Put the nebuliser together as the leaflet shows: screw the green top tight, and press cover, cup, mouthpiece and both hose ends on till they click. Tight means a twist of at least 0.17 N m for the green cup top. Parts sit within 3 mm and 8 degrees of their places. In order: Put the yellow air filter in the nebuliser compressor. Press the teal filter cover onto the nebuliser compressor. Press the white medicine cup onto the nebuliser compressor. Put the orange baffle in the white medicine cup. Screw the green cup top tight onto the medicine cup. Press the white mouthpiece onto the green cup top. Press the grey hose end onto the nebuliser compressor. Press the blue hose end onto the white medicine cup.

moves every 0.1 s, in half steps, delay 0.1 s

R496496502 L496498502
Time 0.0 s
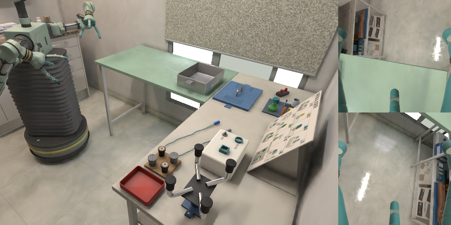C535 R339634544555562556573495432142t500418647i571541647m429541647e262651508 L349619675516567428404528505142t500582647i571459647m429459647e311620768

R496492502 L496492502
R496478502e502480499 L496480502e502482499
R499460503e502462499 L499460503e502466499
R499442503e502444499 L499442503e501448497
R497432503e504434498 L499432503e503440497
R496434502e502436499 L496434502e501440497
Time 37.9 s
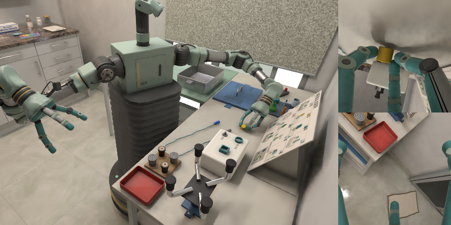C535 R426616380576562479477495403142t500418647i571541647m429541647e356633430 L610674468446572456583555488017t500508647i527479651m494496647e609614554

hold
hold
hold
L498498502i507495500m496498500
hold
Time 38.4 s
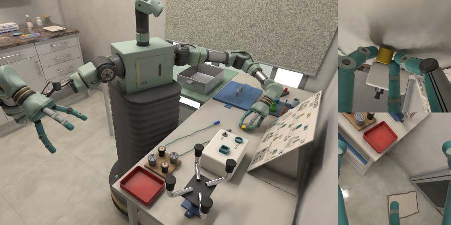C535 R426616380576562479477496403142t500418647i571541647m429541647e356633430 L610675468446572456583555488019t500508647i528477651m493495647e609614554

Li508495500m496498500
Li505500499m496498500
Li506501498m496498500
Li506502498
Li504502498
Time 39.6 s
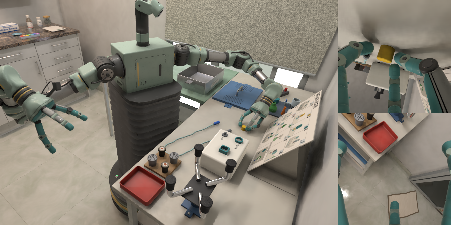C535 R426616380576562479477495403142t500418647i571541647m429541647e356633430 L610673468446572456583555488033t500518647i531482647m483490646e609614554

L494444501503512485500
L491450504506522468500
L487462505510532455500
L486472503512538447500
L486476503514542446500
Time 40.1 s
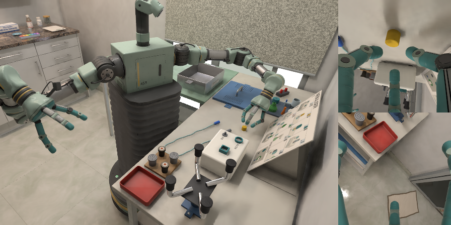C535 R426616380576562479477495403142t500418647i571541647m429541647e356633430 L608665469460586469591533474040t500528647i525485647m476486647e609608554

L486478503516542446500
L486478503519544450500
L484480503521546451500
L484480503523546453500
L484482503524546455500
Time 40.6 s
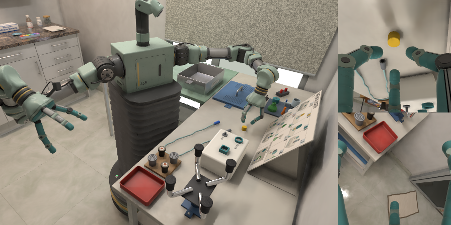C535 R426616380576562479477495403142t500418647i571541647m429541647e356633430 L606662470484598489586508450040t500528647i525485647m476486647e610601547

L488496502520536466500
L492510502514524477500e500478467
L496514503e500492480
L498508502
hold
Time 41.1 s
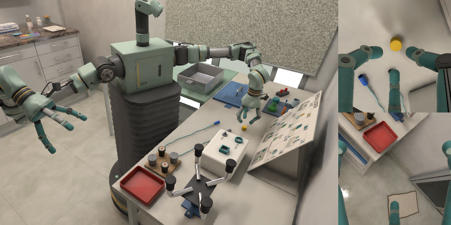C535 R425616380576562479477496403142t500418647i571541647m429541647e356633430 L605663470500600500577500437040t500528647i525485647m476486647e610597541

hold
hold
hold
L500514502t500497499i496503499m503502499
L500530502t500493498i492505497m507504498
L502544502t500497499i497502499m502501499
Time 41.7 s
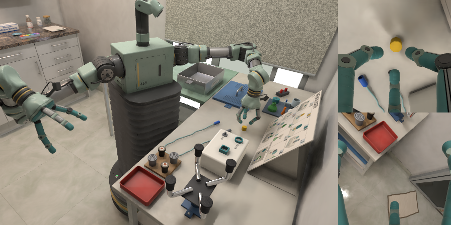C535 R425616380576562479477496403142t500418647i571541647m429541647e356633430 L605665470500600500577500436033t500525646i521488646m478488646e610599540

L502546500t500501501i501499501m499499501
L502540502t500503501i503498501
L500530502
L500518502
hold
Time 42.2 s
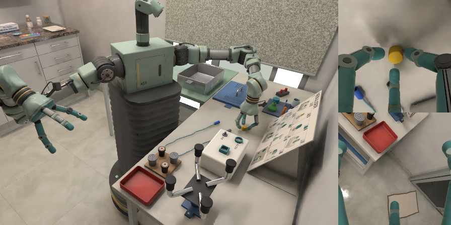C535 R425616380576562479477496403142t500418647i571541647m429541647e356633430 L606673470500600500577500436035t500526647i522487646m478487647e610602540

hold
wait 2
Lt500495500i496502500m504503500
hold
Lt500495500i496502500m505503500
Lt500495500i496502500m505503500
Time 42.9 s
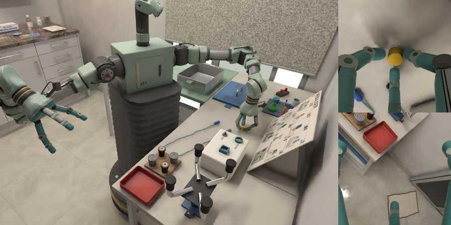C535 R425616380576562479477496403142t500418647i571541647m429541647e356633430 L606674470500600500577500437027t500521647i519489646m481489647e610602540

Lt500495500i496502500m505503500
Lt500495500i496503500m505503500
Lt500499499i499501499m502501499
Lt500495497i493504496m508504495
Lt500490495i487508493m514508492
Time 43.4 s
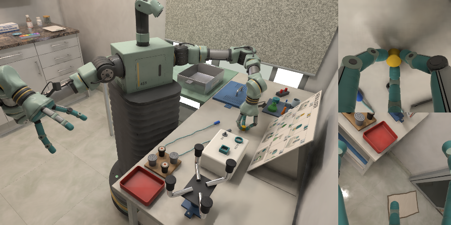C535 R425616380576562479477496403142t500418647i571541647m429541647e356633430 L606673470500600500577500437021t500518647i517490647m484491647e610602540

Lt500487494i484509491m516509490
L498490502
L498478502m515509491
L498452500
L497424494m515508492
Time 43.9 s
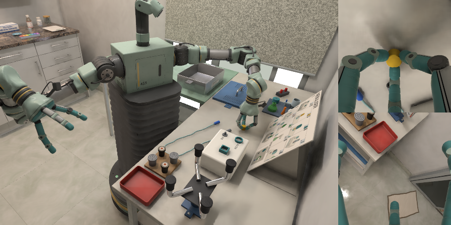C535 R425616380576562479477496403142t500418647i571541647m429541647e356633430 L606672470500600500577500437018t500517646i516491646m486492646e610601540

L490398482
L481384463
L467394437
L453420407
L443450385
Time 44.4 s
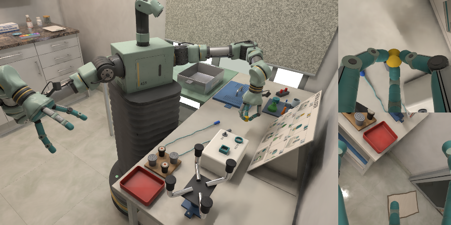C535 R425616380576562479477495403142t500418647i571541647m429541647e356633430 L602652463500600500577500437018t500517646i516491646m486492646e609591531

L436474372
L434486370500498500500
L434490368
L440492379
L447494396
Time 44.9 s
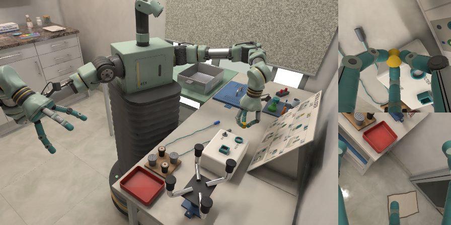C535 R425616380576562479477496403142t500418647i571541647m429541647e356633430 L589647436500600501578500437018t500517646i516491646m486492646e601588502

L461500426
L478508459
L493510485
hold
hold
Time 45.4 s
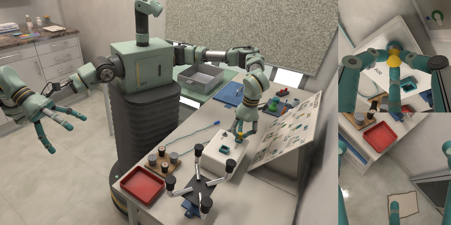C535 R425616380576562479477496403142t500418647i571541647m429541647e356633430 L583648423500600500578500437018t500517646i516491646m486492646e596589493

hold
hold
L498502502502500498500
L499506504504500497500
L499510504
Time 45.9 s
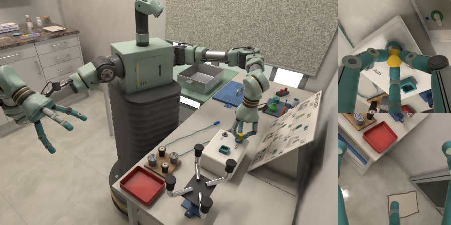C535 R425616380576562479477496403142t500418647i571541647m429541647e356633430 L583649423501600500578500437018t500517646i516491646m486492646e596589492

L501512504
L501516504
L501516504
L501512504
hold
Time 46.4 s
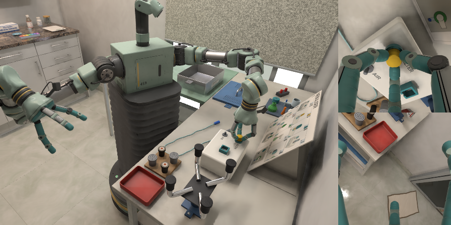C535 R425616380576562479477496403142t500418647i571541647m429541647e356633430 L583652423501600502578500437018t500517646i516491646m486492646e596591492

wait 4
L501498504
hold
hold
L501498504t500494497i492504496m507504496
Lt500499500i499500500m501500500
Lt500502500i501499500m499499500
Lt500503500i502499500m498499500
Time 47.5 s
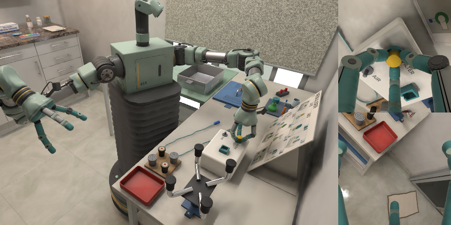C535 R425616380576562479477496403142t500418647i571541647m429541647e356633430 L583652423501600502578500437021t500518647i517490646m485491646e596591492

Lt500504500i503499500m497498500
Lt500508500i507496500m492495500
Lt500514500i512493500m487492500
Li509494500
hold
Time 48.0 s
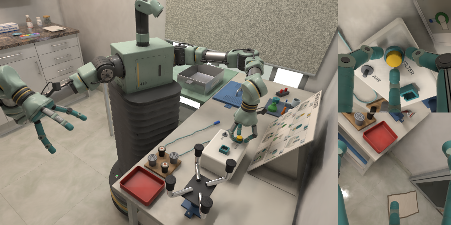C535 R425616380576562479477496403142t500418647i571541647m429541647e356633430 L583652423501600502578500437049t500533646i528483646m472484646e596591492

Li502499500
hold
L501496504
L502480508500498498500
L505452517498496498500
L518430541491488496500
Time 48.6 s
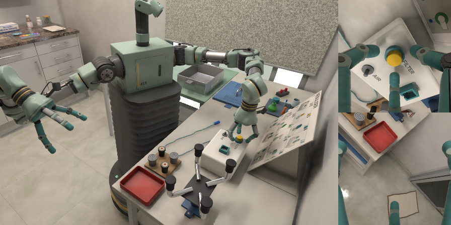C535 R425616380576562479477496403142t500418647i571541647m429541647e356633430 L583650424502600501578499438052t500534646i529483646m471483646e597590493

L536424579484478491500
L556438609479468486500
L573460626479460484500
L582478631479458486500
L588492628481456485500
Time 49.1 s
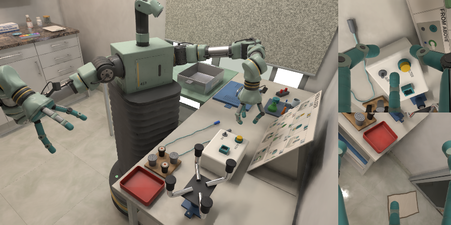C535 R425616380576562479477495403142t500418647i571541647m429541647e356633430 L595639444512599489589485458052t500534646i529483646m471483646e606586519

L590496625481456485500
L591498625482456483500
L592498627483456485500e501522642
L594500626485458487500
L595502624488458490500
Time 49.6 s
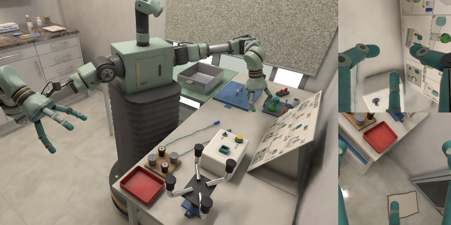C535 R425616380576562479477496403142t500418647i571541647m429541647e356633430 L617638472528594482595470493052t500534646i529483646m471483646e609591550

L597504622491458494500
L599504621493456497500
L601506619496456501500
L601506619496456503500
L603508619497456507500
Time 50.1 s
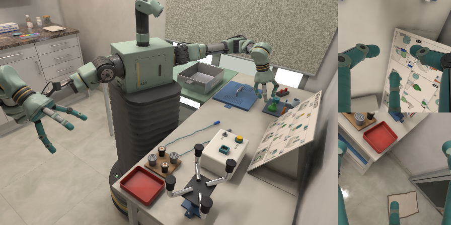C535 R426616380576562479477495403142t500418647i571541647m429541647e356633430 L636640494533593487593470522052t500534646i529483646m471483646e604598570

L603508619498456511500
L601508619499456516500
L601506619498456521500
L599506621497458525500
L596506618497458527500
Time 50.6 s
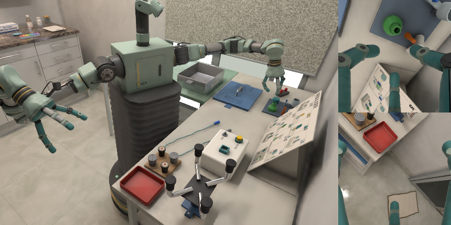C535 R426616380576562479477495403142t500418647i571541647m429541647e356633430 L658642519524597494585482550052t500534646i529483646m471483646e602601577

L589506611497462527500
L581510600499464525500e517476450
L567536583498470519500
L551564563499476515500
L530572541
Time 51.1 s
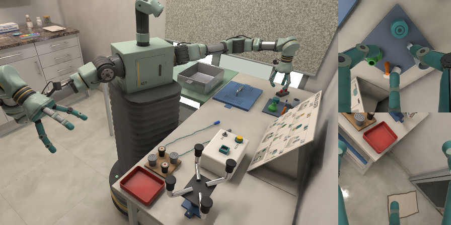C535 R426616380576562479477495403142t500418647i571541647m429541647e356633430 L675650540507600496571498571052t500534646i529483646m471483646e605598569

L514562522
L503536507
hold
hold
hold
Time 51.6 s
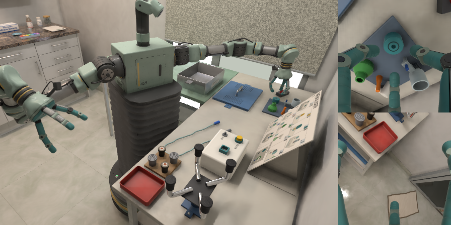C535 R426616380576562479477495403142t500418647i571541647m429541647e356633430 L676656541506600496570498572052t500534646i529483646m471483646e606601567

L498498500
hold
L498508500
L498526500
L496544499
L496554499
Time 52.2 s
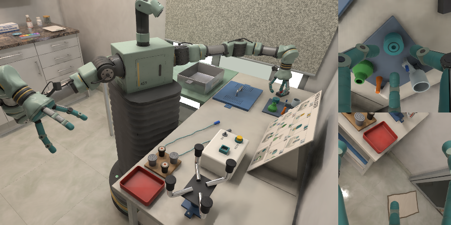C535 R426616380576562479477495403142t500418647i571541647m429541647e356633430 L676659541506600496570498572052t500534646i529483646m471483646e606602567

L496552499
L498546500500500500500
L498532500
hold
hold
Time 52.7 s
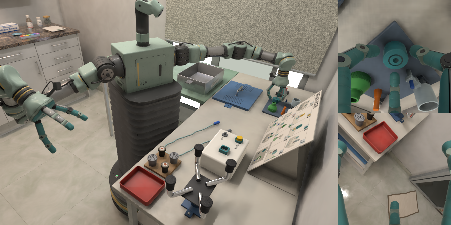C535 R426616380576562479477495403142t500418647i571541647m429541647e356633430 L676669541506600497570498572052t500534646i529483646m471483646e606605567

hold
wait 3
L496496499
hold
L496496499
hold
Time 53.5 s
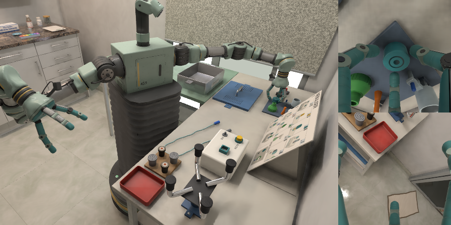C535 R426616380576562479477495403142t500418647i571541647m429541647e356633430 L675670540506600497570498572052t500534646i529483646m471483646e606605567

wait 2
Lt500496500i496502500m503502500
hold
Lt500496500i496502500m503502500
Lt500496500i496502500m503502500
Lt500496500i496502500m503502500
Lt500496500i496502500m503502500
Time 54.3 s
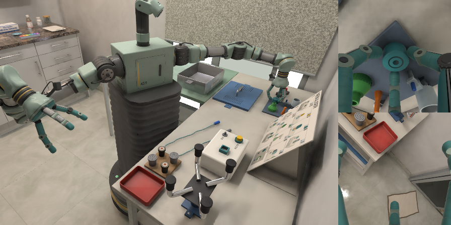C535 R426616380576562479477495403142t500418647i571541647m429541647e356633430 L675670540506600497570498572040t500528646i524486646m475485646e606605567

Lt500498500i496502500m503502500
Lt500494498i493505497m507504497
Lt500482492i478513488m522513489
Lt500472485i467519477m534520478
L498490500t500470483i465520474m536521475
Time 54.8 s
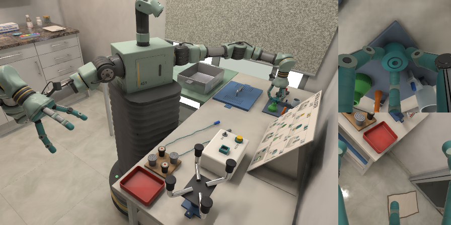C535 R426616380576562479477495403142t500418647i571541647m429541647e356633430 L675670540506600497570498572035t500525646i521488645m477486646e606605567

L498476500t500471484
L498448500i466519476
L496416501t500472485
L480404481500504500500
L453416448500508500500
